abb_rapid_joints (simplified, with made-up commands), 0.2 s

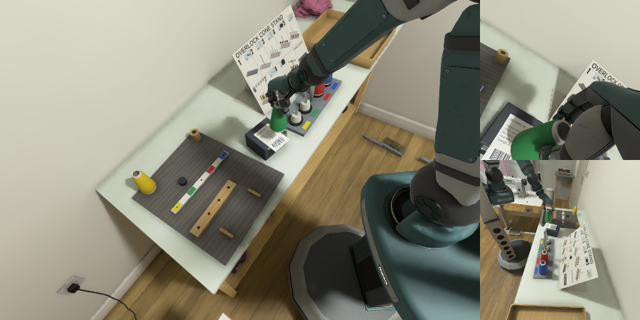R joints 61 15 131 -4 0, 300 -399 1036, 0 0 -100, 48 -87 0, 36, tips 15 21 124, 21 72 125, 4 71 125. Torso joints 719. Base. Camera 380 178 1636, 7 -55 -83, -99 4 -11
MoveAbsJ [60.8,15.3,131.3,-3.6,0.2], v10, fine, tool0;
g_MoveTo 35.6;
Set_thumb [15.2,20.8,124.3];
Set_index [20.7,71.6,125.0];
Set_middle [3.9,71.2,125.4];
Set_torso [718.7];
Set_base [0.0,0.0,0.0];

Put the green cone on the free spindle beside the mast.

MoveAbsJ [66.9,17.3,126.2,-0.4,-0.5], v300, fine, tool0;
g_MoveTo 21.1;
Set_thumb [15.3,26.6,123.8];
Set_index [20.5,68.9,124.5];
Set_middle [4.2,68.9,125.2];
Set_base [0.1,0.0,0.0];
